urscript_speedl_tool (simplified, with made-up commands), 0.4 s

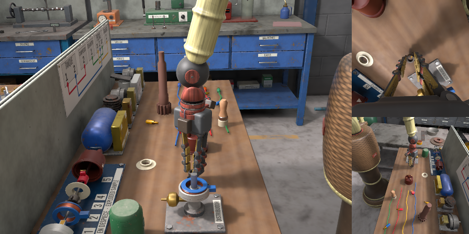R 29 542 855, -1 100 0, 80 1 -60, 24. Camera 1391, -1 41 91, 100 3 0

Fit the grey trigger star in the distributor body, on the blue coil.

speedl(in_tool([-0.068, 0.049, -0.219, -0.01, 0.00, -1.10]), a=5)
rq_move(230)
